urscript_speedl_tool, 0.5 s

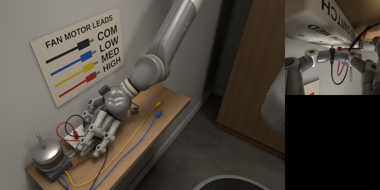R -193 493 427, -77 58 -28, 33 -1 -94, 5, tips 0 -16 157, 30 93 177, 0 13 159, -30 93 177. Camera 1399, -2 65 76, 100 3 0

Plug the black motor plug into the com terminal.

speedl(in_tool([0.023, -0.001, 0.021, 0.00, 0.00, 0.00]), a=5)
rq_move(255)
set_thumb([0.000, 0.015, -0.010])
set_index([0.000, 0.003, -0.003])
set_middle([0.000, -0.016, -0.011])
set_ring([0.000, 0.000, 0.000])
